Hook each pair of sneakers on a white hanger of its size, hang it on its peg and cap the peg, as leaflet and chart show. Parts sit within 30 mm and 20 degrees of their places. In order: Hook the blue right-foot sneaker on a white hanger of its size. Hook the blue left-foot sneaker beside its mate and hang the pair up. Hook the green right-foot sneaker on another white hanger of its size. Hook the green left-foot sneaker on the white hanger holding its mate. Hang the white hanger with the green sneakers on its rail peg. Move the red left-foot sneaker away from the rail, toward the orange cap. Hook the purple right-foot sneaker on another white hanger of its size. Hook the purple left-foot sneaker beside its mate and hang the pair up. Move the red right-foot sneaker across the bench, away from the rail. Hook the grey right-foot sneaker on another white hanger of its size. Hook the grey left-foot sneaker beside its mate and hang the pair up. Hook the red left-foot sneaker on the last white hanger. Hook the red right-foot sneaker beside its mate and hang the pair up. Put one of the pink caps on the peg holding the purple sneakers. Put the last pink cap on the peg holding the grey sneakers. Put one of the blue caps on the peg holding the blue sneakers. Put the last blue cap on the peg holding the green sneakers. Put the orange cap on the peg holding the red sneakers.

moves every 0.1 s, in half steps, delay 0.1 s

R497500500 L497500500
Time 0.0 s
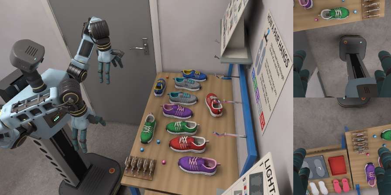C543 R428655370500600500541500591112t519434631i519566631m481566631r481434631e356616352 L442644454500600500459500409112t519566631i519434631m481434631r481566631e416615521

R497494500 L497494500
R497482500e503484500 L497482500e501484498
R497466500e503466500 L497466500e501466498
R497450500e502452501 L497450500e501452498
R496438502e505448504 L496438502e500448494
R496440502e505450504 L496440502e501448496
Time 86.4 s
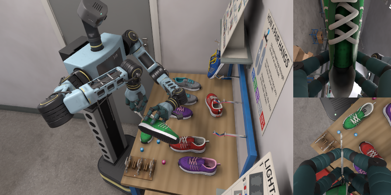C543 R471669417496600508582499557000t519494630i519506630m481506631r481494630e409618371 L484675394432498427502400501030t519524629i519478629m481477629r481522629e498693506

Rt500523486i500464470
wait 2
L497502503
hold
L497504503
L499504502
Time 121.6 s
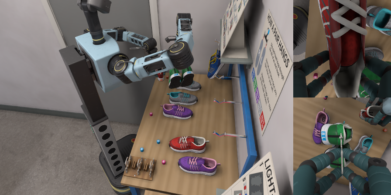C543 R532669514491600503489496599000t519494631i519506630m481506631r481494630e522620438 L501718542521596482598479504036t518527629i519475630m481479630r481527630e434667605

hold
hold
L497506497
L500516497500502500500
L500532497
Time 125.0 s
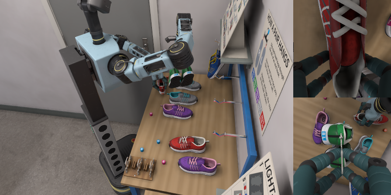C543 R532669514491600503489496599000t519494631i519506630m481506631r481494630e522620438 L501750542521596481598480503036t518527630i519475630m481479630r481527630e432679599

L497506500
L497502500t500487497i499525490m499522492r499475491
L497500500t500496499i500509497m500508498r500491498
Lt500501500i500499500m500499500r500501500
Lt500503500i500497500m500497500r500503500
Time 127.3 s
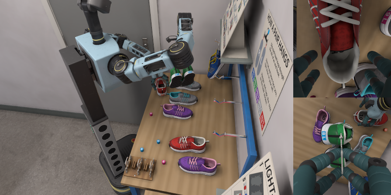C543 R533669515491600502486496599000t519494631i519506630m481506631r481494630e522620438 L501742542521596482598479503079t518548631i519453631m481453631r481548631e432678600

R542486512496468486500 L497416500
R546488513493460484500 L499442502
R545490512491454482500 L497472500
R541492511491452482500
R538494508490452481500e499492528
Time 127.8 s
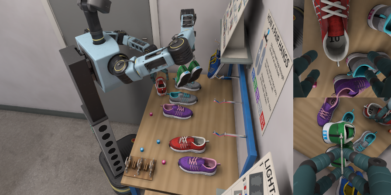C543 R543667517501600497460504591000t519493631i519506630m481506631r481494630e523619444 L501729542521596482598479503079t518548631i519453631m481453631r481548631e433672603

R533496507489452482500e498490527
R532496506486452483500e498492524
R530498505486452483500e499494523
R530500502485452484500
R531500500483454486500t500522488i500464469m500461468r500535471
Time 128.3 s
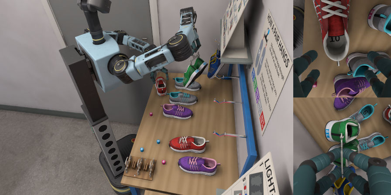C543 R552667518516598490430518569000t519493631i519506630m481506631r481494630e523618450 L501729542521596482598479503079t518548631i519453631m481453631r481548631e433672603

R530500499483456486500
R529500496482458487500
R528500495482462487500
R528500495485468490500
R526500494487472491500
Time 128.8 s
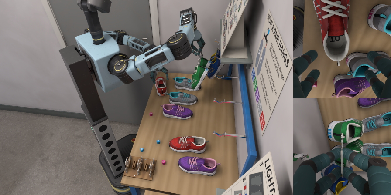C543 R560667518529594484414533540000t519493631i519506630m481506631r481494630e523618452 L501729542521596482598479503079t518548631i519453631m481453631r481548631e433672603

R525500492488478492500
R522498493490482494500
R518498494494488495500
R511498496497492497500
R505498497
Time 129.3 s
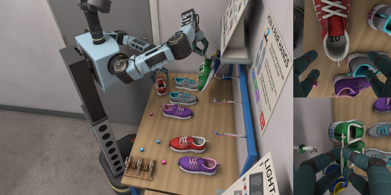C543 R566667516535592482411539524000t519493631i519506630m481506631r481494630e523618453 L501729542521596482598479503079t518548631i519453631m481453631r481548631e433672603

hold
hold
R496496499
hold
hold
hold
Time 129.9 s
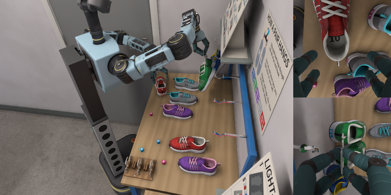C543 R566667516535592482411539523000t519493631i519506630m481506631r481494630e523618453 L501729542521596482598479503079t518548631i519453631m481453631r481548631e433672603

hold
R496496502
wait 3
R496498499498500499500
R498498499496502499500
R501498496492504501500
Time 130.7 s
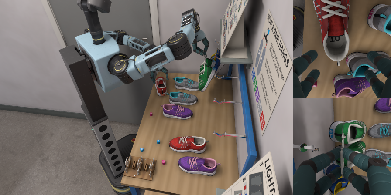C543 R566667516535592482411539523000t519493631i519506630m481506631r481494630e523618453 L501729542521596482598479503079t518548631i519453631m481453631r481548631e433672603

R509498492486506504500
R516500487480508504500
R523504483478510505500e495502549
R527504481476510503500
R531504482479510503500
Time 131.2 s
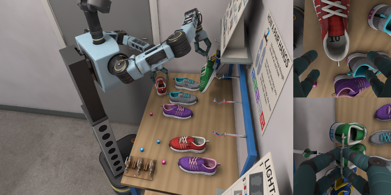C543 R569668514531590470411538523000t519493631i519506630m481506631r481494630e523618459 L501729542521596482598479503079t518548631i519453631m481453631r481548631e433672603

R533504483482508503500
R536502486489504501500
R539500488
R540498487
R537498487
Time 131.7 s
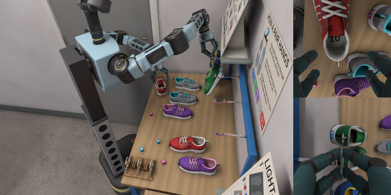C543 R578669510526587458411538523000t519493631i519506630m481506631r481494630e522621468 L501729542521596482598479503079t518548631i519453631m481453631r481548631e433672603

R526500491498500493500
R514506496498498490500
R505512497507494485500
R504516495517490483500
R505518491524486481500 L498498499
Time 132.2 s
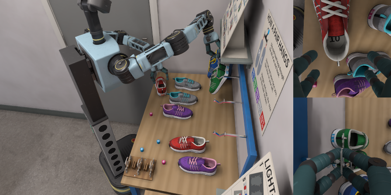C543 R584671509531586459412543522000t519493631i519506630m481506631r481494630e522623468 L501729542521596482598479503079t518548631i519453631m481453631r481548631e433672603

R508516491526486482500
R508514494521486484500e505498444
R507514495517490486500i500465470m500462469r500536470e504500461
R503508497
R498502499504498495500
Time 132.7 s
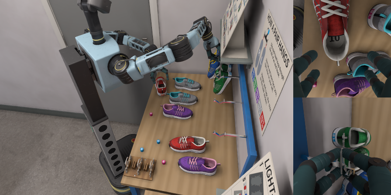C543 R587675508546586477416550521000t519493631i519506630m481506631r481494630e524622453 L501729541521596482598480503079t518548631i519453631m481453631r481548631e433672603

R497498500
hold
hold
hold
hold
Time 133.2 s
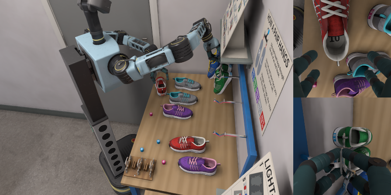C543 R587676508547585479417551521000t519493631i519505630m481506631r481494630e524622452 L501729542521596482598480503079t518548631i519453631m481453631r481548631e433672603

R495498503t500519490i500470478m500468477r500531477
Rt500507497i500487493m500486493r500513493
R493498505t500499500i500501500m500501500r500499500
R492498506t500497500i500503500m500503500r500498500
Rt500496500i500505500m500505500r500497500
R495498503t500495499i500508500m500508500r500495499
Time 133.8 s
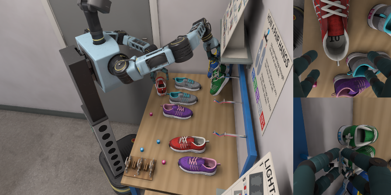C543 R587676508547585479417551521001t519490632i519507630m481507631r481490631e524622452 L501729541521596482598480503079t518548631i519453631m481453631r481548631e433672603

Rt500496499i500506501m500508500r500495499
Rt500497499m500504500r500496500
Rt500499500r500499500
Rt500501500
R497498500
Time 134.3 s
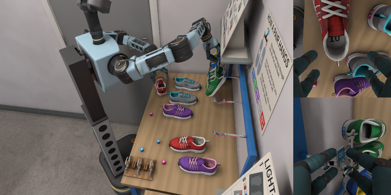C543 R587676509548585479417552521014t519484631i519514631m481515631r481484631e524622453 L501729542521596482598479503079t518548631i519453631m481453631r481548631e433672603

R493490502
R483480504
R467466511496498505500
R446460517492496509500
R417472524485492521500
